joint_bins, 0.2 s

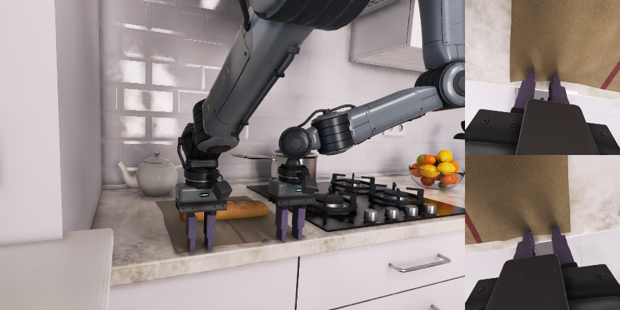R joints -10 11 -66 87 18 -73 60, 141 20 13, 1 0 -100, -18 -98 0, 30. L joints -36 4 -7 102 2 -65 -4, 181 223 13, 1 0 -100, -18 -98 0, 25. Torso joints 757. Base. Camera -326 451 261, 86 -50 -12, -50 -86 4

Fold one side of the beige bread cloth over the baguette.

128 125 129 126 127 127 128 55 129 130 122 128 133 127 128 40 128 128 128 128
